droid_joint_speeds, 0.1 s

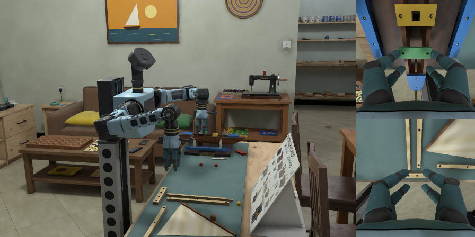R joints 108 95 -92 93 90 -106 88, 369 -549 159, 0 0 -100, 1 -100 0, 26, tips 19 -21 131, 19 21 131, -19 21 131, -19 -21 131. L joints 87 52 -79 123 -86 98 -19, 383 158 116, -2 0 -100, -1 -100 0, 58, tips 19 37 131, 19 -38 131, -19 -31 131, -19 31 131. Torso joints 609. Base. Camera 702 -1929 687, -21 95 -23, 98 21 -2

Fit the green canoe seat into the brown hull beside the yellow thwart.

[0.00, 0.00, 0.00, 0.00, 0.00, 0.00, 0.00, 0.77, 0.000, 0.000, 0.000, 0.000, 0.000, 0.000, 0.000, 0.000, 0.000, 0.000, 0.000, 0.000, -0.04, 0.00, -0.03, 0.00, -0.05, -0.04, 0.00, 0.61, 0.000, 0.000, 0.000, 0.000, 0.000, 0.000, 0.000, 0.000, 0.000, 0.000, 0.000, 0.000, 0.000, 0.000, 0.000, 0.00]
